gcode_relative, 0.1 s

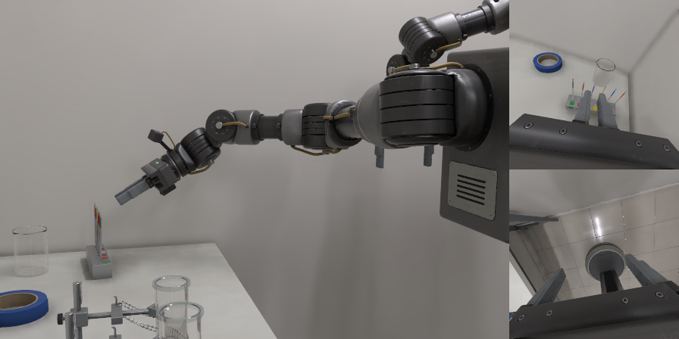R 495 45 1081, 0 0 -100, 0 -100 0, 110. L 584 680 1009, -11 86 -50, 99 12 0, 14. Camera -697 694 1258, 96 -24 -15, -24 -97 0

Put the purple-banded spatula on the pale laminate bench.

T2 G91 G1 X-1.1 Y7.4 Z-6.7
